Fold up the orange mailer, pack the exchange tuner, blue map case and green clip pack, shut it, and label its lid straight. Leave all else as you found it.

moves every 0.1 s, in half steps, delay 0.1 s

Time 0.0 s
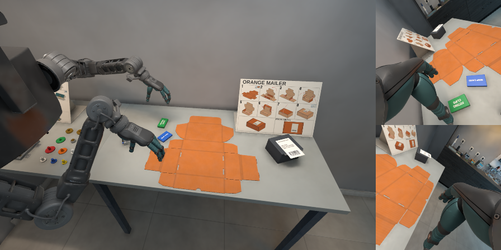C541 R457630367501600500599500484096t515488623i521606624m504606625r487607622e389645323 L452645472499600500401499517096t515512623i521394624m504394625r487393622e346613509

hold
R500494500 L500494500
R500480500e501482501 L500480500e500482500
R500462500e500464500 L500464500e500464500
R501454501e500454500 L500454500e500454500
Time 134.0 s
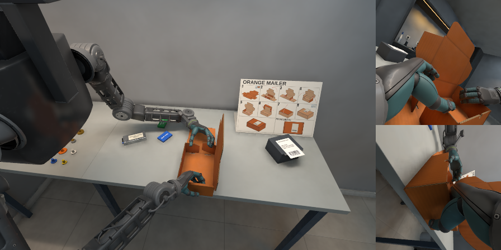C541 R505678358565576498518487597018t520526624i521557623m504561623r488561620e416629265 L508668410485527405409535524074t528495625i521406626m504405625r488404621e409645455

R505500493503496535500
R505502493503498538500
R505502493503498538500
R506502495503498535500
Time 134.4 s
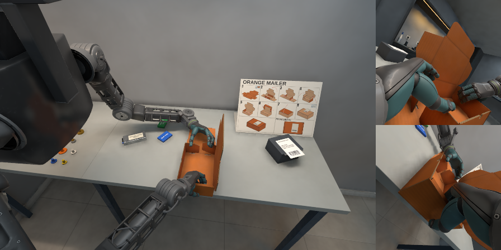C541 R505679357543590502519489598018t520526624i521557623m504561623r488561620e428620263 L508668410485527405409535524074t528495625i521406626m504405625r488404621e409645455

R506502495503496535500
R506502495504496537500
R506504495503498538500
R506506495501498537500i499497498
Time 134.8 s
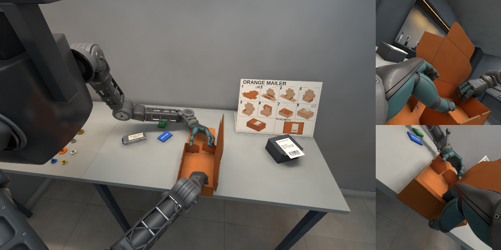C541 R506680357518598505519491598018t520526624i521557623m504561623r488561620e436616265 L508668410485527405409535524074t528495625i521406626m504405625r488404621e409645455

R504504496502496531500t495506500i500506502m500499502r500498501
R502504496502498520500i500507503
R499506496501500510500t496506500i501507502m500498501r500497501
Rt498505500m500501500r500502500
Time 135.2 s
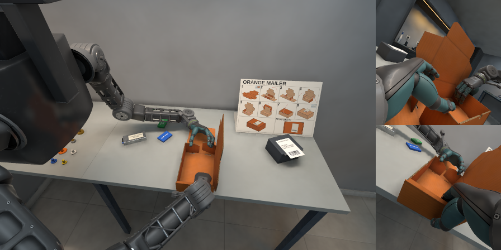C541 R506680356502600507519493598016t516531624i521563625m504560625r488561622e439615269 L508668410485527405409535524074t528495625i521406626m504405625r488404621e409645455

R499506499t499505500m500501500r500502500
R499508499499500501500t500505500
Rt500505500i500501501
R497506497t500505500
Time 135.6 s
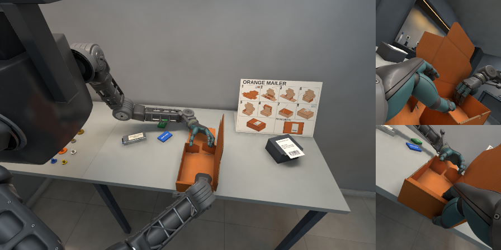C541 R506681356501600507519493598012t515536625i521565625m504562626r488563622e440616270 L508668410485527405409535524074t528495625i521406626m504405625r488404621e409645455

Rt501509497i500496499m500496499r500498499 L494504500
R497504500t503524489i499486495m500492496r500496499 L492478500
Rt505535480i499479492m500488495r500494498 L490454498502502496500t489494500i500509500m500509500r499513500
Rt505534480i499482493m501487494r501494498 L489444491507506490500t496477498i500517499m500513499
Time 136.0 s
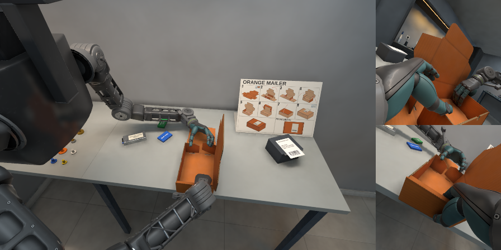C541 R506682356501600506518493598004t516542623i521561624m504561625r487562621e440616270 L507664409485528405410535525074t516497625i521408626m504407625r488408622e407645456

Ri499482492m501486494r501494498 L489452483515512484500t501461494i500524498m500516498
L490472474519516480500t499503499i500499499m500501500r500501500
R501500501t504532481i500481492 L488488470522518477500t499505501i500503500m500508501r500511500
R502500511 L488494470525520477500t499505502i500503501m500511501r500512500
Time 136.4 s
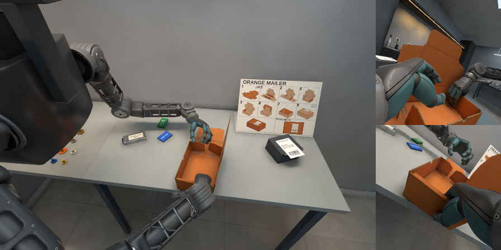C541 R506682356501600507518493598003t517543623i519561624m504559624r488558620e440616270 L505658406481540410417542537042t516477624i521422625m504418625r487417621e406645458

R504500519 L487494468525520477500t500498500i500511500m500512500r500512500
R503500521 L488494470525520477500t500496500i500505500m500505500r500505500
R502500517 L487496468525520477500t500492498i500504499m500502499r500503500e515490519
R501500510t501532481i500479491m501489495r500499500 L487496468525520477500t502476493i500511497m500506498r500501500
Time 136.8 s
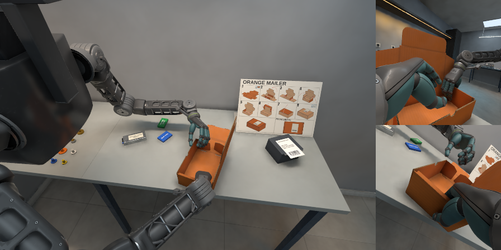C541 R506682360501600507519493598002t518543623i520561624m504559624r488557620e441616272 L502657400477559423432547556033t515478624i521430625m504430625r487430622e410643461

L486496470525518477500t500501500i501500500m500500501
L484496468524518475500t500493498i500506499m500503499
L486496467523520478500t499512504i500495502m500498501
L487496468523520478500t499507502
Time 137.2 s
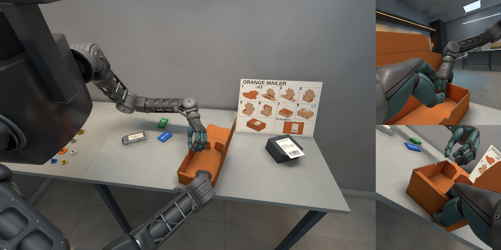C541 R506682361501600507519493598002t517543623i518561624m505559624r488557620e441616273 L498657393479577440451545574018t516468622i521436624m504433624r487431621e414641465

Rt500532482 L487496468525520477500
L483498467525520477500
L483498467525518477500
L484498468525518477500
